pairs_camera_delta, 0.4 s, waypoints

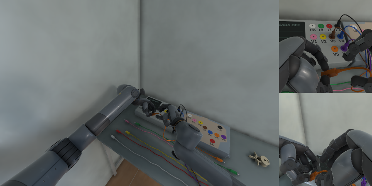R 108 109 632, -56 22 80, 39 -78 49, 23, tips 17 27 124, 25 67 124, 6 67 124, -13 40 67. L 75 130 680, 47 88 1, -43 24 -87, 0, tips 17 -34 108, 25 -57 109, 6 -45 64, -14 -43 57. Base. Camera 667, 0 -80 -61

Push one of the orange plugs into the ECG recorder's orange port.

R: position x=-19 y=+11 z=+25 rotation rx=-0.1 ry=-1.5 rz=+0.4 grip=-8 thumb thumb_x=+0 thumb_y=+5 thumb_z=+0 index index_x=+0 index_y=-4 index_z=+0 middle middle_x=+0 middle_y=-5 middle_z=+0 ring ring_x=+0 ring_y=+0 ring_z=+0 | L: position x=+1 y=+0 z=+0 grip=+1 thumb thumb_x=+2 thumb_y=-10 thumb_z=-5 index index_x=-1 index_y=+11 index_z=-7 middle middle_x=+0 middle_y=+0 middle_z=+0 ring ring_x=+0 ring_y=+0 ring_z=+0 | base forward=+0 left=+0 turn_left=+0.0
